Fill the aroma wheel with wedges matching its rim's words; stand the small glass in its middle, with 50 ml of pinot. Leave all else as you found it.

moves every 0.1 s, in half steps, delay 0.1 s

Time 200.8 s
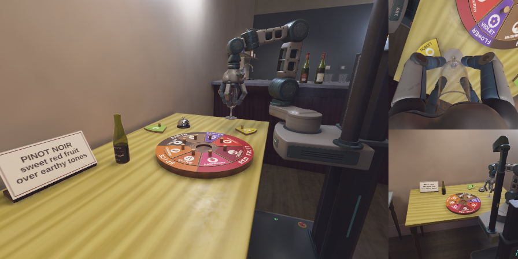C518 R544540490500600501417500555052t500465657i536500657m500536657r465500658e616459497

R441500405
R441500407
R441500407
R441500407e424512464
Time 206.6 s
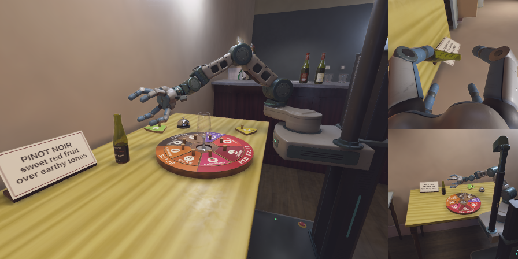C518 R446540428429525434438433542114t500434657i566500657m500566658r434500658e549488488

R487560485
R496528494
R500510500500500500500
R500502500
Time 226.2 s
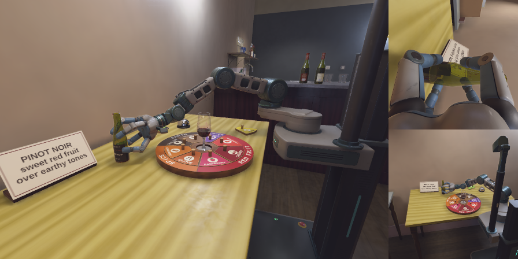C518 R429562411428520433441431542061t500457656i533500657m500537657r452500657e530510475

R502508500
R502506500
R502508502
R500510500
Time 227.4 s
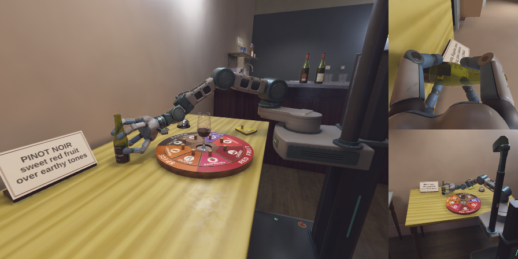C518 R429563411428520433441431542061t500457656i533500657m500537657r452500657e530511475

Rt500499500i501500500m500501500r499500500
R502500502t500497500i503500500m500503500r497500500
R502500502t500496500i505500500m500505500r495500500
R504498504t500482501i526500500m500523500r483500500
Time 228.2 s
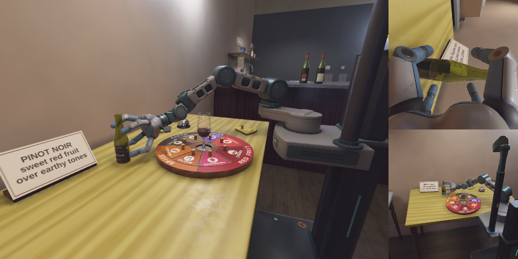C518 R432561414428520433441431542113t500432657i564500657m500564657r429500657e531509477

R543456548
R539448552
R527442553
R515438551
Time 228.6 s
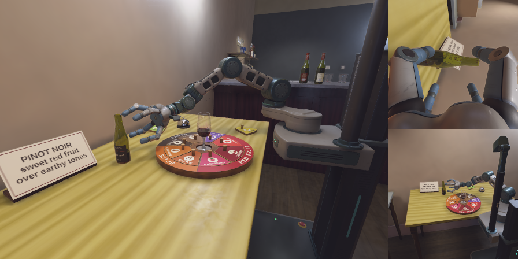C518 R441551424428520433441431542110t500435658i565500658m500565657r435500657e539499484

R503438548
R496442544
R494456534
R497472520
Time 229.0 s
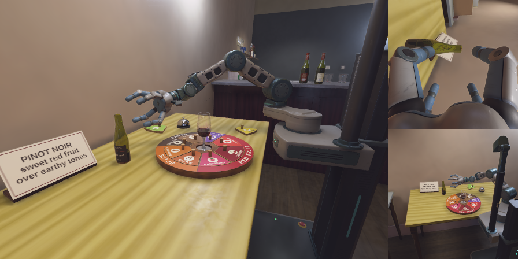C518 R441539434428520433441431542110t500435658i565500658m500565657r435500657e545492491

R498488508
hold
hold
hold
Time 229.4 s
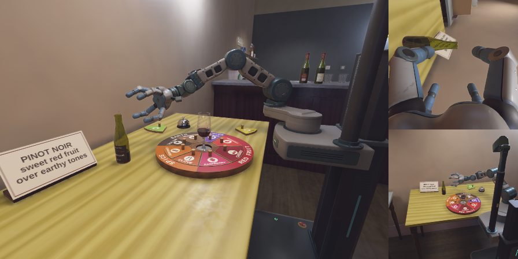C518 R441536436428520433441431542111t500435658i565500658m500565657r435500657e546490493

hold
hold
hold
hold
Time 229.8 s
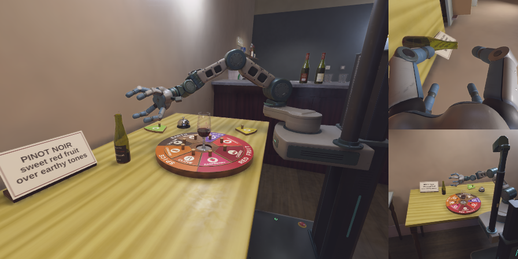C518 R441536436428520433441431542111t500435658i565500658m500565657r435500657e546490493

hold
hold
hold
hold
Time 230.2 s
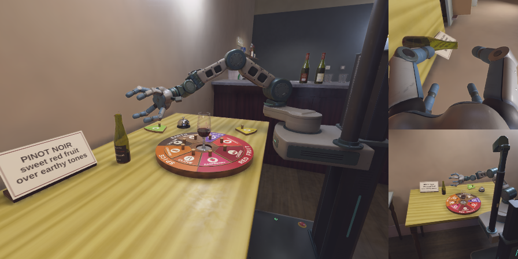C518 R441536436428520433441431542111t500435658i565500658m500565657r435500657e546490493

hold
hold
hold
hold
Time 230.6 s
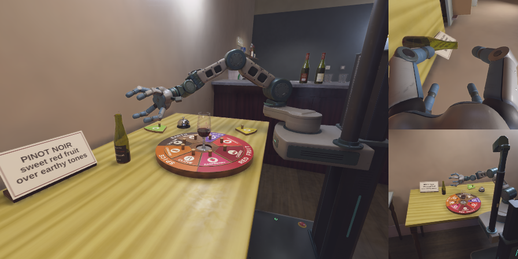C518 R441536436428520433441431542111t500435658i565500658m500565657r435500657e546490493

done
